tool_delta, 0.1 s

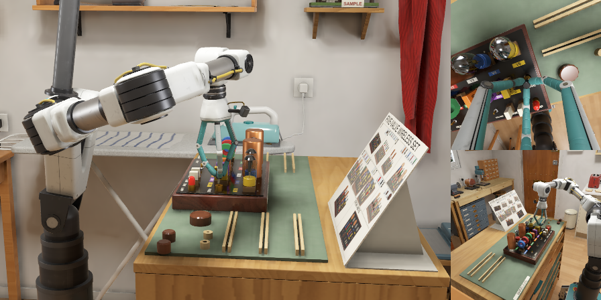R -12 419 1509, 7 100 6, -81 9 -57, 10, tips 0 -9 200, 10 7 198, -10 7 198. Base. Camera 527, 0 23 97, 100 -1 0

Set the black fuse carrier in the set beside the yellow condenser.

R500500505500500500512t500524490i474484488m526482486 B500500500
